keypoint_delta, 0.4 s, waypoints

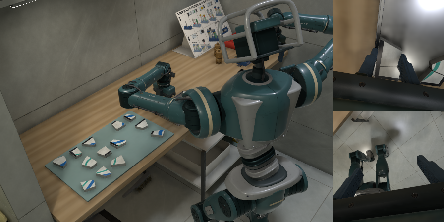R 415 768 1378, 0 100 0, 93 0 37, 110. L -65 1008 1424, 0 100 0, 71 0 -70, 43. Base. Camera 1033, -3 59 81, 100 6 0

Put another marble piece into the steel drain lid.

R500500500 L500500500514499487486499513 B500500500
